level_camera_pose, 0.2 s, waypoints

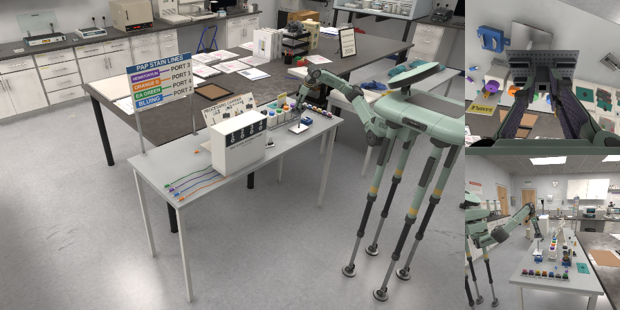R 435 919 1996, -24 96 17, -55 1 -84, 22. Base. Camera 2023, 0 55 83, 100 1 0
R609730749476596517445501416022 B500500500

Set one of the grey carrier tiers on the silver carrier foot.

R613729755481597518432500427000
